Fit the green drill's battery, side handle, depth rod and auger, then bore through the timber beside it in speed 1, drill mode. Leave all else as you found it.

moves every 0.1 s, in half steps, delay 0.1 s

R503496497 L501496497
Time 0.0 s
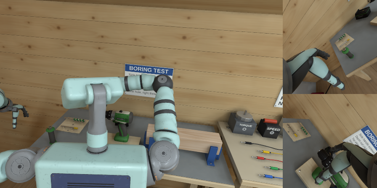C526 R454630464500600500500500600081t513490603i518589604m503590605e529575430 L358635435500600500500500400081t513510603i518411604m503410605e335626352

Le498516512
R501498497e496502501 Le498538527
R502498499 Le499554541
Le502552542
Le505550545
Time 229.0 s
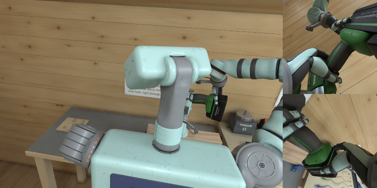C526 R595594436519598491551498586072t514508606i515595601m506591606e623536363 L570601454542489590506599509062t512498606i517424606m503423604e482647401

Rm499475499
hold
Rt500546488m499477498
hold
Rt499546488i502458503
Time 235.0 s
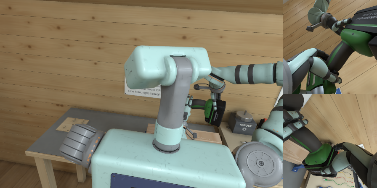C526 R596601436519598491550498586072t511510606i517596600m506593604e624539365 L570609453542489590506599509062t511498606i517423606m503423604e481649399

R491494488
hold
hold
R490490487 L498492501
Rt502545488i502457503m499475499
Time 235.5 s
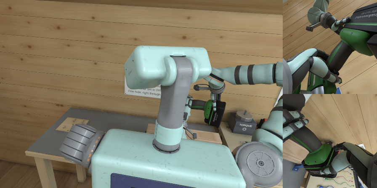C526 R596602436519598490551499586072t514507606i515593601m505590605e624539366 L570610454542490590506599508062t512498606i517424606m504424604e481649399

Rt500546489m500478499
hold
Rt498550487i503461502
L498492501
R493492494t497550487
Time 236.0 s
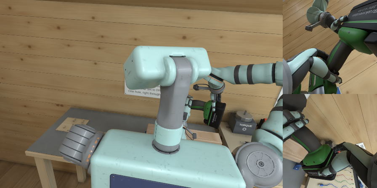C526 R595602435518598489553500585071t515504606i514590603m504587606e623538366 L570610454543491590505600508062t512498606i517424606m504424604e480649399

R493494494 L497494499
hold
R494494490t504546489i502456502m499475499 L498496501
R492494486
R490494485 L497494503
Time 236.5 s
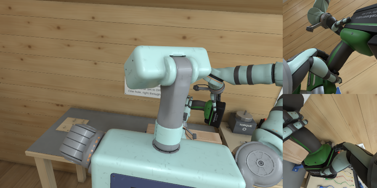C526 R596603437519598491551498586071t510510606i517594601m507593604e624539366 L570611454542490590506599509062t512498606i517423606m503423604e481650398

R489494483 L497494503
R487494484 L497494503
R489494487 L497496503
R492496490
L500496504
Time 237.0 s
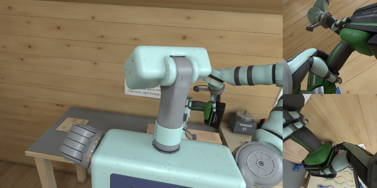C526 R595603436519598491551498586071t512509606i516593601m506592605e624539366 L570611453542489590506599509062t512498606i517424606m504423604e480650398

R491498488 L500496504
L498496505
R488496481 L496496506
R488496481 L498496505
hold
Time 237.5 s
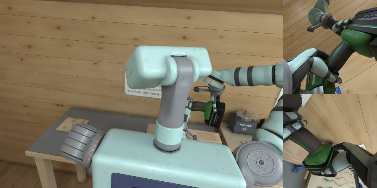C526 R596604437519598491550498587071t510510606i517594601m507594604e624540366 L570612453541489591507599509062t511498606i517424606m503423604e481650397

R489496483 L498496505
hold
R493496492 L497494503
L500496504
R491498484
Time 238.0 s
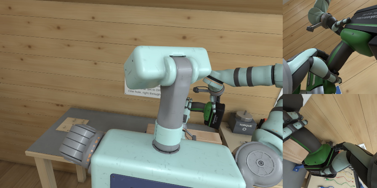C526 R596605437519598491550498586071t510509606i517593601m506593604e624540367 L570613453542489590506599509062t511498606i517424606m503423604e481650397

R488498481 L498496505
L497496503
R486496482
R489496483 L498494505
R490496485 L499496507
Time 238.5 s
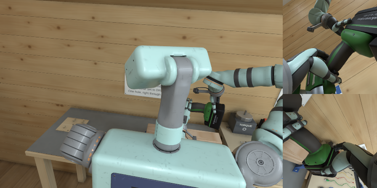C526 R596606436519598491550498586071t510509606i516593601m506593605e624540367 L570614453541489590507599509062t511498606i517424606m503423604e481650397

R491496488
R493496494 L499494503
R494498490 L500496504
hold
R488496481 L498496505
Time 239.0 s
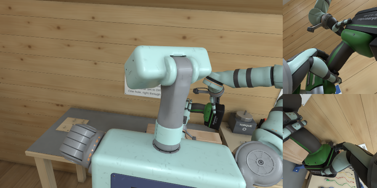C526 R596607437518598491550499586071t509510606i517593601m507593604e624540367 L570615453541489590506599509062t511498606i517424606m503423604e481650397

R486496482 L496496506
R486496482
R489498483 L499494507
L500494506
R490496485 L500494504
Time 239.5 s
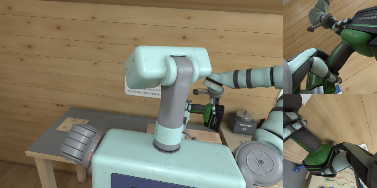C526 R596608437518598491551499586071t510509606i517593601m506593605e624541368 L570616453541489590506599509062t511498606i517424606m503423604e480651397

R490496487 L500494504
R492496490 L500496504
R493498492
R493498488 L500496506
R490498485 L498496505
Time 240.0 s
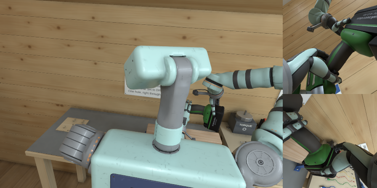C526 R596608437518598491551499586071t509510606i517593602m506593605e625541368 L570617453542489590506599509062t511498606i517424606m503423604e481651397

L496496506
R489496483
R492492490t500547489i501461502m499478499 L497488499
Rt497548489i501463502 L501490497
R499494492
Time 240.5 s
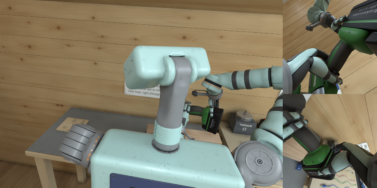C526 R595610436518598488552501585070t516504606i516587604m504587606e624541368 L569618454542491590506600508062t512500605i517426607m504425604e480651397

R498494494t495548488m500480498 L501490497
hold
R495492493 L499490498
R494492491t494548488i502464501
hold
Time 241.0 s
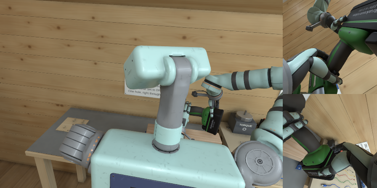C526 R595611436517598488553501585070t515504606i516587604m505586606e624542369 L570619454543491590505600508062t512500605i517426607m504425604e480651397

L499488498
Rt493549488m501481498
R495490493
Rt492549488
hold
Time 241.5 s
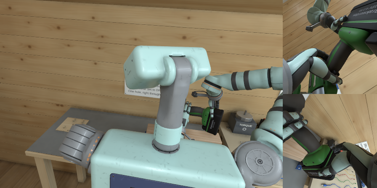C526 R595611436517598488553501585070t514504606i516587604m505587606e624542369 L570619454543491590505600508062t512500605i517426607m504425604e480651397

hold
Rt491549488m501480499
hold
hold
Rt491550487i502465502
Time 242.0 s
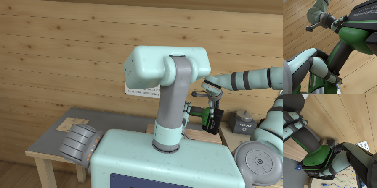C526 R595611436517598488554500584070t513504606i516587604m506587606e624541369 L570619454543491590505600508062t512500605i517426607m504425604e480651397

hold
hold
Rt491551486
hold
hold
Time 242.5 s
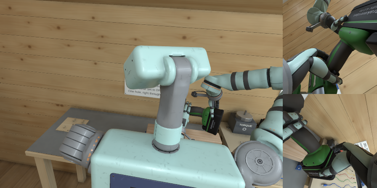C526 R595611436517598489554500584070t512504606i516587604m506587606e624541369 L570619454543491590505600508062t512500605i517426607m504425604e480651397

hold
hold
hold
hold
hold
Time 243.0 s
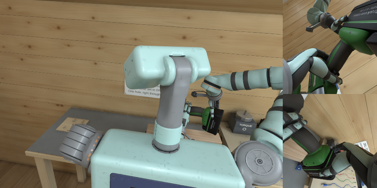C526 R595611436517598489555500584070t512504606i516587604m506587606e624541369 L570619454543491590505600508062t512500605i517426607m504425604e480651397

hold
Rt491550486i503466502m501480499
hold
hold
hold
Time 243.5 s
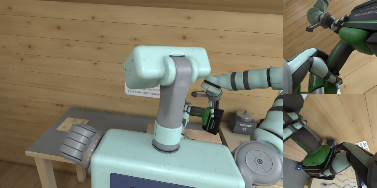C526 R595611436518598489555500584070t512504606i517587604m507587606e624541369 L570619454543490590505600508062t512500605i517426607m504425604e480651397

hold
hold
hold
hold
hold
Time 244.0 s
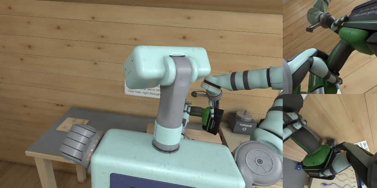C526 R595611436518598489555500584070t512504606i517587604m507587606e624541369 L570619454543490590505600508062t512500605i517426607m504425604e480651397

hold
R494478491 L497476499
R494468491 L497466499
R494464490 L499462498
R493464488 L499460498
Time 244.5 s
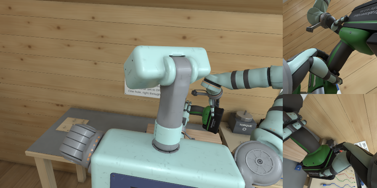C526 R595608436518598489555500584070t512504606i517587604m507587606e624540368 L570616454543491590505600508062t512500605i517426607m504425604e480650397

R494462490 L499460498
R494462490 L497460499
R494464491 L497462499
R494464491 L497462499
R494464490 L499460498
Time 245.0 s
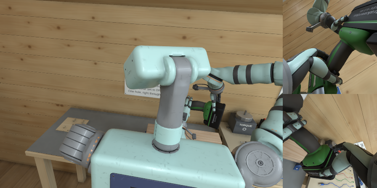C526 R595601436518598489555500584070t512504606i518587604m507587606e623538366 L570610454543490590505600508062t512500605i517426607m504425604e481649399

R494462490 L499460498
R494462490 L497460499e507482517
R494464490 L497462499
R494472491 L499470498
R494480491 L500478500
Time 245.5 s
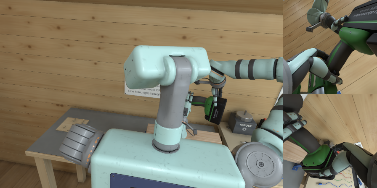C526 R595594436518598489555499584070t512504606i518587604m507587606e622536364 L570603454543490590506600508062t512500605i517426607m504425604e481647401

hold
hold
L497486499
hold
Rt492550486i502467502m501479498
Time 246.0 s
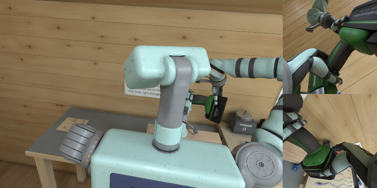C526 R595594436518598489555499584070t511504606i518587604m507587606e622536364 L570602454543490590505600508062t512500605i517426607m504425604e481647401

hold
Lt502466498i500519499m500511499
Lt500492501i500504500m500503500
Lt500501500i500499500m500499500
Rt504547489i498460500m496476498 Li500497500m500498500
